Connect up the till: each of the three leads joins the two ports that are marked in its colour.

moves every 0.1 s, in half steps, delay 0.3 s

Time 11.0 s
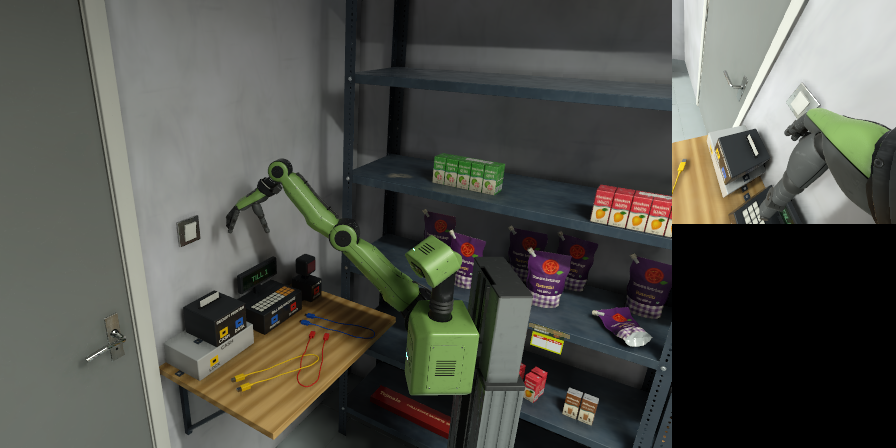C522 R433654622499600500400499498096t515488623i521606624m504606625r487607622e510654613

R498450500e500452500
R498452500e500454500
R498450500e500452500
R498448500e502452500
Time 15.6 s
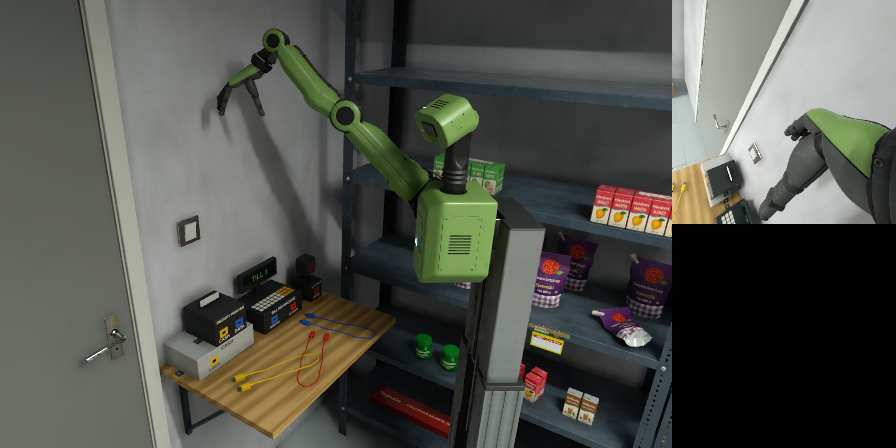C522 R433560622499600500400499498096t515488623i521606624m504606625r487607622e510562613

R500488500
hold
hold
hold
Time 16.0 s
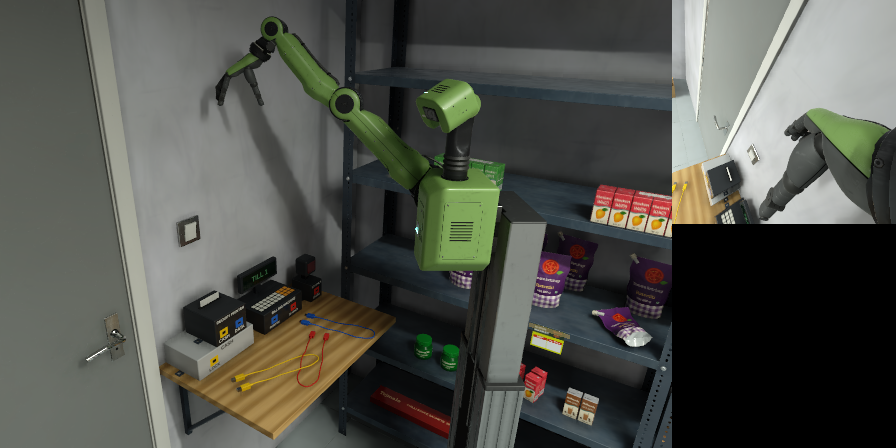C522 R433554622500600500400500498096t515488623i521606624m504606625r487607622e510553613

R482526508496514499500t500501501i500499501m500498500r500498500
R466558514490526500500t500510501i500490501m500490500r500490500
R457586516488532497500t500511501i500487501m500488500r500488500
R463594515490532500500t500515501i500487500m500488500r500488500
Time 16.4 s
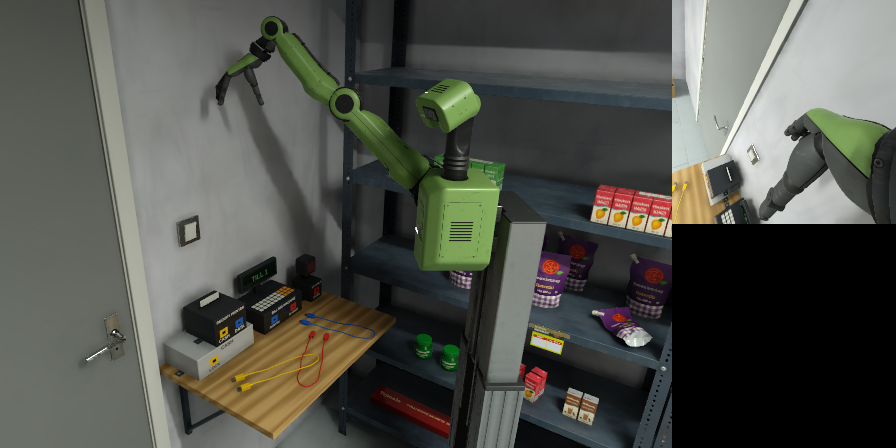C522 R433554622500600500400500498096t515488623i521606624m504606625r487607622e510553613

R474598514489534501500t500513500i500488500m500488500r500488500
R480600514487536503500t500512500i500488500m500488500r500488500
R483600512487536503500t500512500i500487500m500488500r500488500
R486606513487536503500t500512500i500488500m500488500r500488500
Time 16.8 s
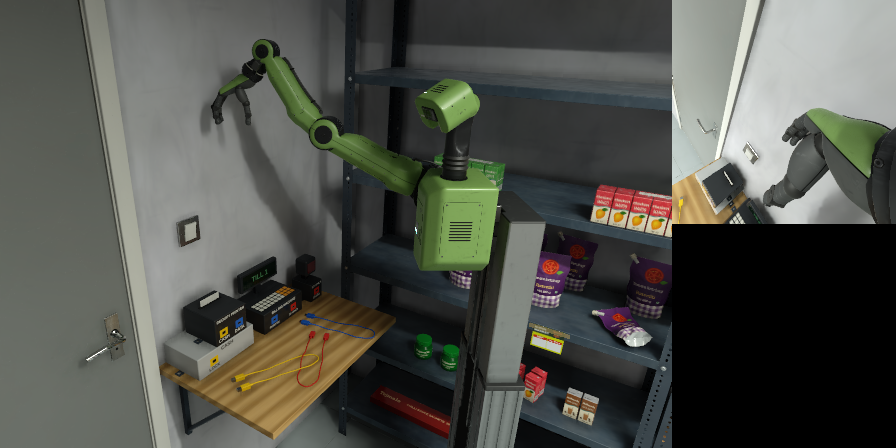C522 R425571625499600492402501521075t515502624i521591625m504593625r488593622e496575615

R488610514486536505500t500510500i500495500m500489500r500489500
R493610513486536505500t500502500i500495500m500495500r500495500
R500610510486536505500t500502500m500496500r500497500
R508608510484536504500i500498500m500499500
